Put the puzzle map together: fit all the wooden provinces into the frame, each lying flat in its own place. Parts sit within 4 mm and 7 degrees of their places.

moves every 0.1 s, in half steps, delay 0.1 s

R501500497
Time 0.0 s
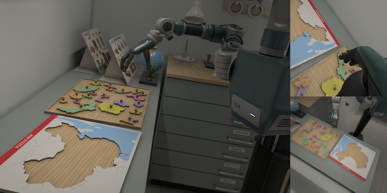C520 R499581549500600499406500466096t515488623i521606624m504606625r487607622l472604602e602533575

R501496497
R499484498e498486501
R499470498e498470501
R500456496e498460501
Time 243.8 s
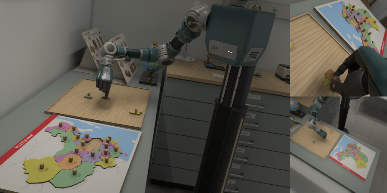C520 R467624569500600500512500401002t515535625i516558626m507545565r490541558l478541553e533577629

R506498372500486500500
R506498370498486501500
R507498370498486501500
R508498372498486501500
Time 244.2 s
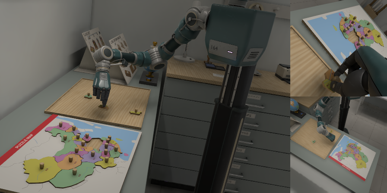C520 R468623541500600500523500403002t515535625i516558626m507545565r490541558l478541553e521581615

R508498372498486501500
R510498371498486501500e463524401
R510498371498486501500e467520393
R509498374498486501500
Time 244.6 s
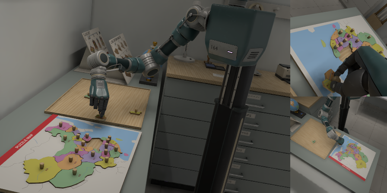C520 R470623513500600500533500406002t515535625i516558626m507545565r490541558l478541553e513586594

R507498389500488500500
R508498405500490500500
R507504435499492503500
R505510463
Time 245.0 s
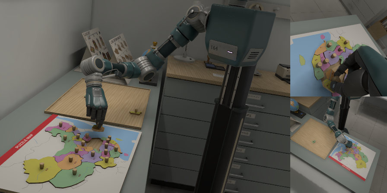C520 R471624492500600500541500409002t515535625i516558626m507545565r490541558l478541553e508586576

R503520484498498501500
R503526495
R504526499
R504520501
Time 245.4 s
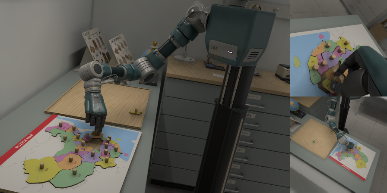C520 R471629490500600500541500409002t515535625i516558626m507545565r490541558l478541553e509586574

R503510501
hold
hold
hold
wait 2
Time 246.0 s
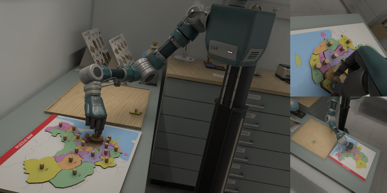C520 R471630490500600499541500409002t515535625i516558626m507545565r490541558l478541553e509587574

R503498501
hold
hold
R504500501
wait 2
R503502501496502501500
